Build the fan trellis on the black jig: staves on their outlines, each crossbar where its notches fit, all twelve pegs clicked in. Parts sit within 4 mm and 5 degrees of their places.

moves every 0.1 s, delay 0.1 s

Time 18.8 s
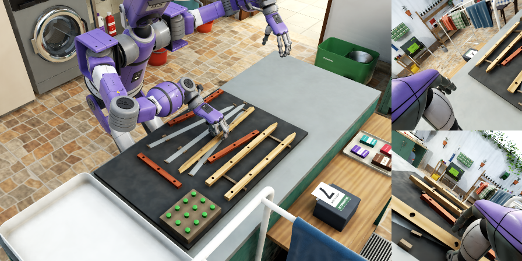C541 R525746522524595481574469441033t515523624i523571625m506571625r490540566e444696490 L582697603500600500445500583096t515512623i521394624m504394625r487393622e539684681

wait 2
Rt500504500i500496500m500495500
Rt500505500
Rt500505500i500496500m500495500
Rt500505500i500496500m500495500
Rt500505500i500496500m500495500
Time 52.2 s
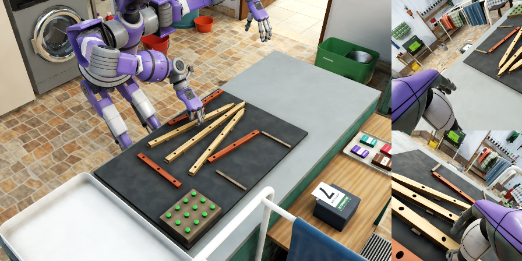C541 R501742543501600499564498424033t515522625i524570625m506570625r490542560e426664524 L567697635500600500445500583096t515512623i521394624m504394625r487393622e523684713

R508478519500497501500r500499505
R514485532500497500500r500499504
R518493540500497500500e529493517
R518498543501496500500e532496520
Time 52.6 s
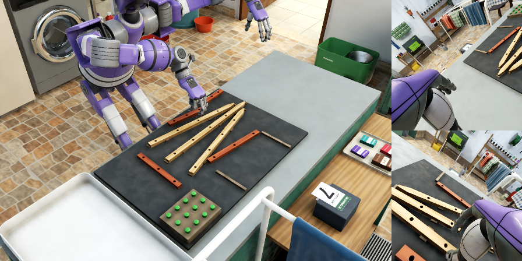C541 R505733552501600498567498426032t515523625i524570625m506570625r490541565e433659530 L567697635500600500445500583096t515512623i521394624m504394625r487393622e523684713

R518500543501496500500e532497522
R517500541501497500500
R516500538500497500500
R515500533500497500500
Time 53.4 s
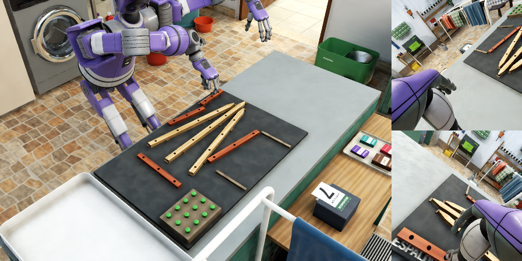C541 R518733583500600500574500432032t515523625i524571625m506570625r490541566e453659547 L567697635500600500445500583096t515512623i521394624m504394625r487393622e523684713

R506513513501498500500
R503514507
R501513503
R500511501
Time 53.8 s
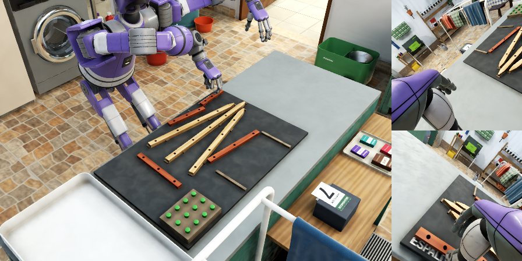C541 R519739588500600500575500434032t515523625i524571625m506570625r490541566e457663549 L567697635500600500445500583096t515512623i521394624m504394625r487393622e523684713

R500506500
hold
hold
R500505500
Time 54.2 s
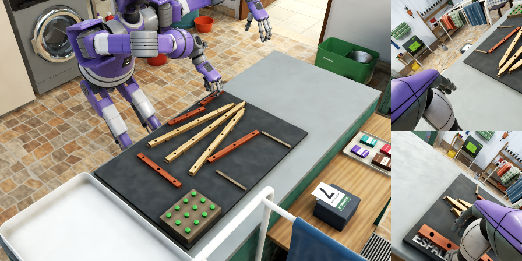C541 R520741588500600500575500434032t515523625i524571625m506570625r490541566e457664549 L567697635500600500445500583096t515512623i521394624m504394625r487393622e523684713

R500510500
R500512500
R500510500e503511499
R500509500e502513497
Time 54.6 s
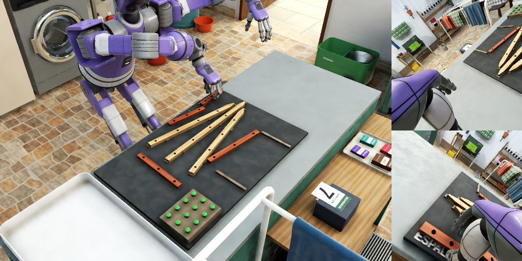C541 R520745588500600500575500434032t515523625i524571625m506570625r490541566e458667549 L567697635500600500445500583096t515512623i521394624m504394625r487393622e523684713

R500506499e502512498
R500504500e501506499
R500501500e500502499
Re500500500
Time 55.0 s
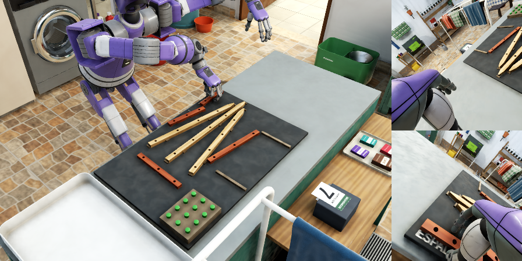C541 R520747588500600500575500434032t515523625i524571625m506570625r490541566e459670548 L567697635500600500445500583096t515512623i521394624m504394625r487393622e523684713

hold
Rt500504500i500497500m500497500
Rt500506500i500495500m500495500
Ri500495500m500495500
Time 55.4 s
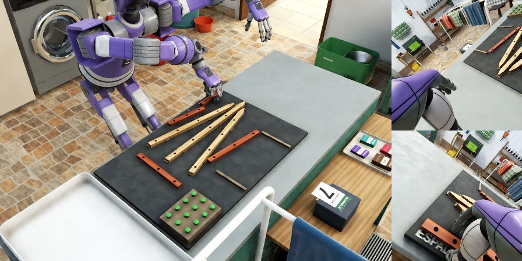C541 R520747588500600500575500434029t515525625i524569625m506569625r490541566e459670548 L567697635500600500445500583096t515512623i521394624m504394625r487393622e523684713

Rt500505500i500495500m500495500
Rt500505500i500495500m500495500
Rt500505500i500495500m500495500
Rt500500499i500494500m500499500
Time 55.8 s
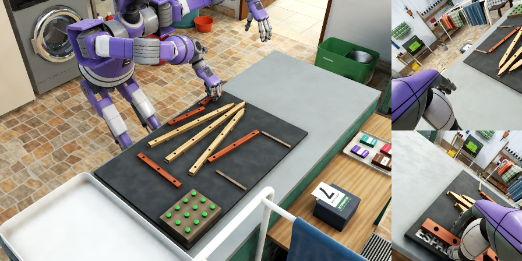C541 R520747588500600500575500434018t515530625i524563626m506563626r490541566e459670548 L567697635500600500445500583096t515512623i521394624m504394625r487393622e523684713

Rt500508498i499496499m500497498
Rt501516495i499494498m500494497r500500497
Rt502523493i498492497m500491496
R500499500t503521493i498491497r500500497
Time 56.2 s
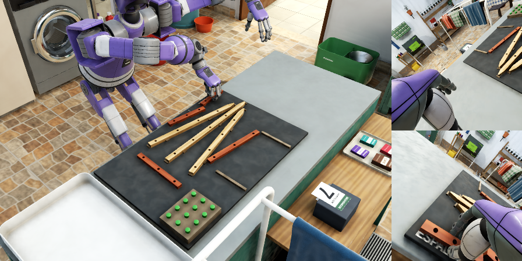C541 R520747588500600500575500434015t515531624i524561626m506562625r490541564e459670548 L567697635500600500445500583096t515512623i521394624m504394625r487393622e523684713

R500492500i498490496m500490496r500500497
R500485500
R500479499499499500500r500500497
R501477499499497500500
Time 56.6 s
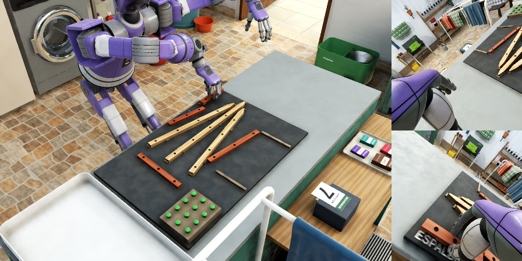C541 R519743588500600500575500434015t515532624i523562625m507562625r490541561e457667547 L567697635500600500445500583096t515512623i521394624m504394625r487393622e523684713

R501481498500493500500m499490496r500501497
R502487496501489500500
R503490492500485500500
R504491489500483500500r500501498
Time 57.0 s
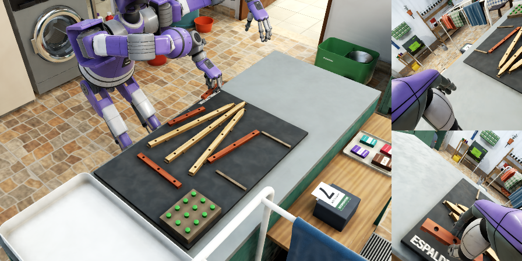C541 R520736587500600500583500444015t515532624i524562625m506562625r490542558e453665543 L567697635500600500445500583096t515512623i521394624m504394625r487393622e523684713

R505493487500482500500e483498484
R505496486500481500500e483500484
R505498486500481500500e483502484
R506500485500481500500
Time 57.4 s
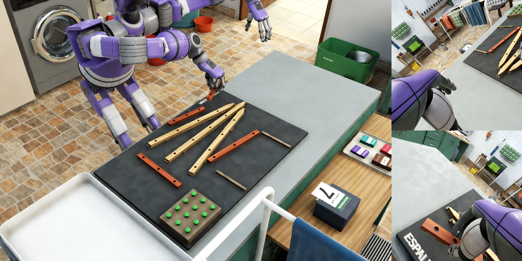C541 R522733581500600499595500468015t515532624i524562625m506562625r490542556e446665536 L567697635500600500445500583096t515512623i521394624m504394625r487393622e523684713

R506501485500481500500
R506500485501481500500
R506500485501481500500
R506500484500481500500
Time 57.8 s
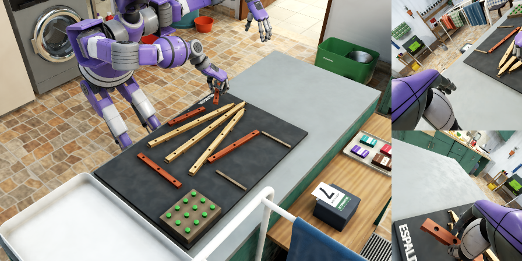C541 R525733575500600500600500495015t515532624i524562625m506562625r490542556e441668531 L567697635500600500445500583096t515512623i521394624m504394625r487393622e523684713

R505500485500481500500
R505500486500481500500
R506500485500481499500
R506500485500481499500
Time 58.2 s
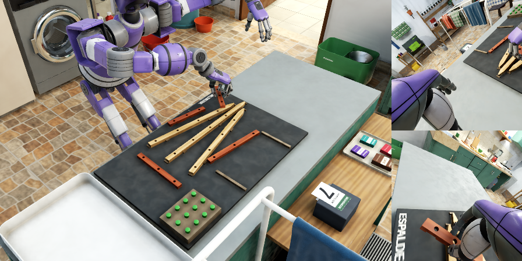C541 R527733569500600500597500523015t515532624i524562625m506562625r490542556e439673528 L567697635500600500445500583096t515512623i521394624m504394625r487393622e523684713

R506500485500481500500
R505500485500481500500
R505501485500480500500e507515502
R506501485499481500500
